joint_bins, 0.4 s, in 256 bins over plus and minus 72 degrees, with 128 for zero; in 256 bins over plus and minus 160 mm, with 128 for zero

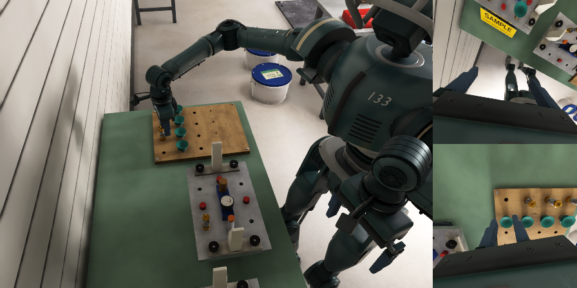R joints 67 63 -75 86 -100 85 25, 481 -399 124, -1 0 -100, -4 -100 0, 32. L joints 106 68 -77 129 -67 107 -115, 315 259 353, 0 0 -100, 0 -100 0, 110. Torso joints 486. Base. Camera 675 425 902, -30 -63 -72, -91 41 2

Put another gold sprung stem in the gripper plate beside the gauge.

123 131 128 110 130 120 103 74 128 128 128 128 128 128 128 255 128 128 128 128
